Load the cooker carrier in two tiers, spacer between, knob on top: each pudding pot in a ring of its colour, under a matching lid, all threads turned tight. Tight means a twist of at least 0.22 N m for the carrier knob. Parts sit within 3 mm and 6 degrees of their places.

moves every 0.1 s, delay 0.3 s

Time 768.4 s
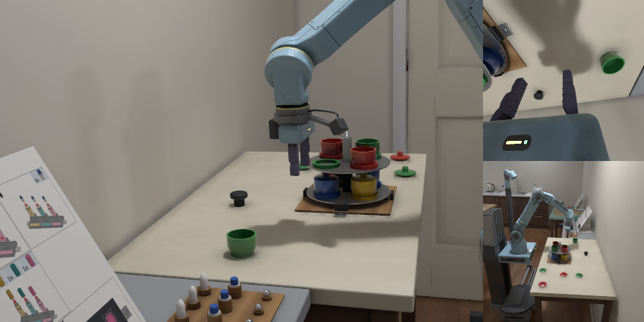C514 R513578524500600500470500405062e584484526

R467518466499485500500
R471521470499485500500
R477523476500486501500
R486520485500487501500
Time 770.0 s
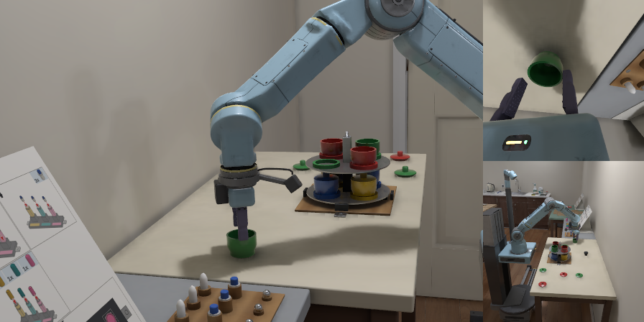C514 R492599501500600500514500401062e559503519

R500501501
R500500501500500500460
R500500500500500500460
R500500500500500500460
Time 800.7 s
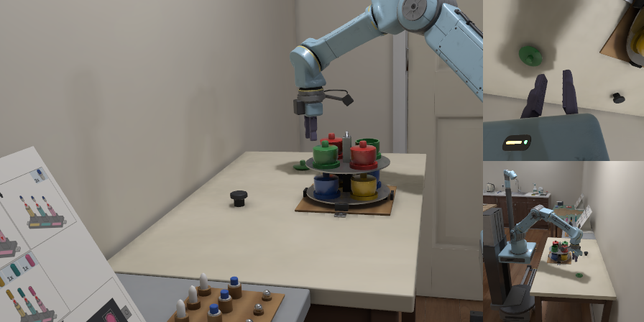C514 R534586637500600500522500403027e591511582

R494518517
R497511508
R499505503
hold
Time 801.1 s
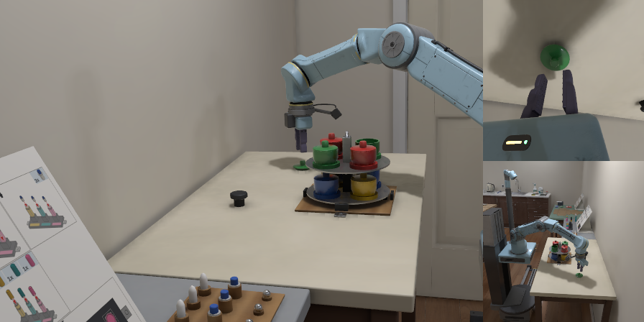C514 R530596649500600500523500403027e584528590

hold
hold
R501502500
R503505499
R503511499
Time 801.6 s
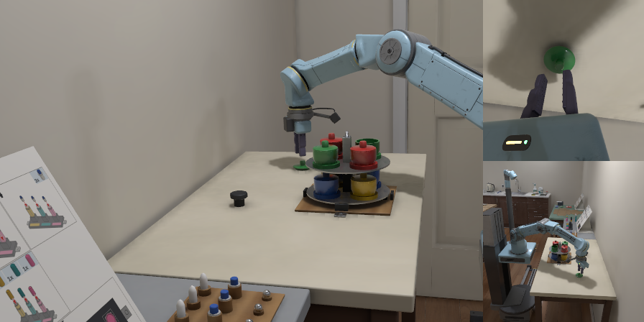C514 R530598650500600500523500403027e584529590

R501515500
R500513500
R500509500
hold
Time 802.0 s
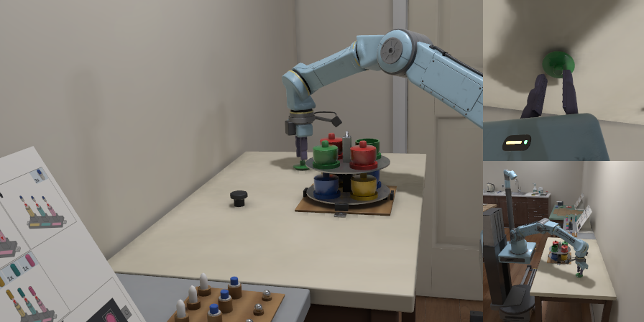C514 R531602650500600500523500403027e584529591

hold
R500500500500500500473
hold
R500500500
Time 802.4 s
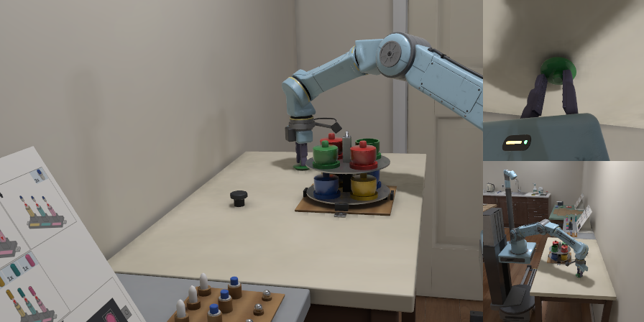C514 R531604650500600500523500403027e584530591

hold
hold
hold
hold
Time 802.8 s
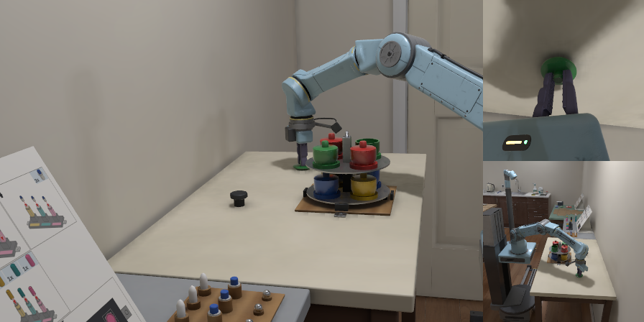C514 R531604650500600500523500403014e584530591

hold
R501493498
R503484494
R508476484
R513473474
R518470466e523453481
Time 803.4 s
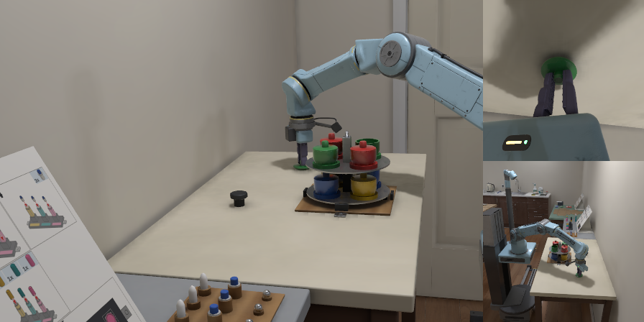C514 R531603649500600500523500403014e584529591

R520471461
R521472459
R520473457
R521474457
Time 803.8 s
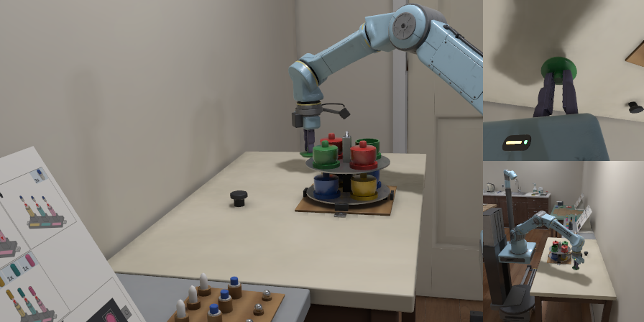C514 R537590637500600500522500403014e594508581

R522474457
R522475457
R521476456
R522479456
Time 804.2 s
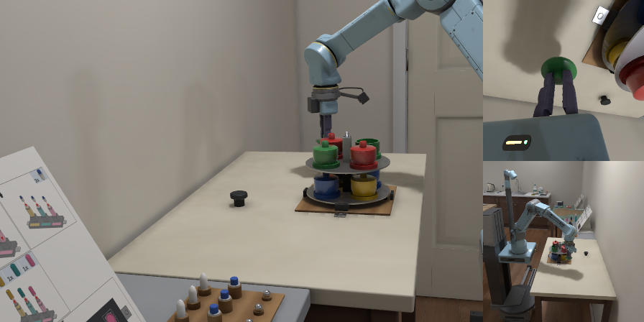C514 R546578618500600500522501403014e604491567

R522481456
R521487459
R518495464
R512504475
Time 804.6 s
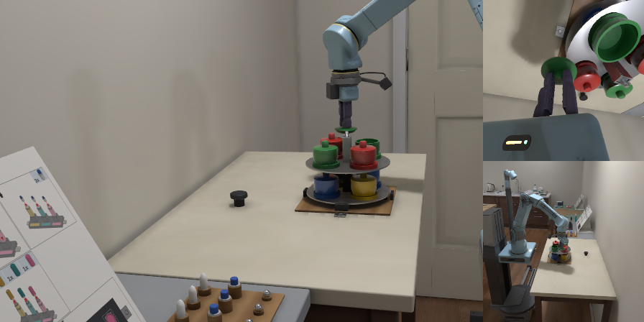C514 R554569601499600500522501403014e611481554

R505509487
R501507496
hold
R500500500
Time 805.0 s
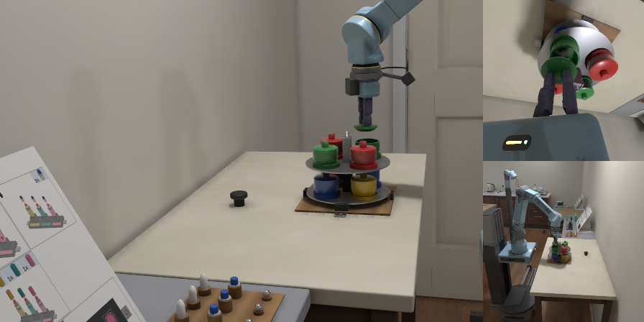C514 R562567586499600500522501403014e617475541

hold
R500501500
R500504499
R500508499
R500510500
